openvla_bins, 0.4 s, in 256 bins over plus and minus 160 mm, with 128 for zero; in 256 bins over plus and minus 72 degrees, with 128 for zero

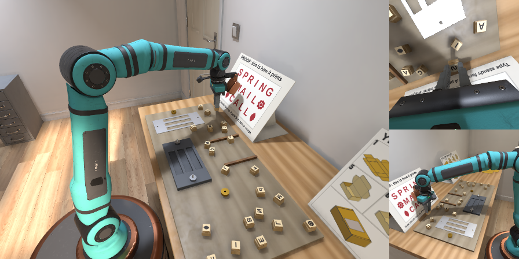R 110 -127 1064, 2 81 59, -16 -58 80, 19. Camera 1419, -2 -81 -58

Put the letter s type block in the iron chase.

110 164 68 129 154 147 30
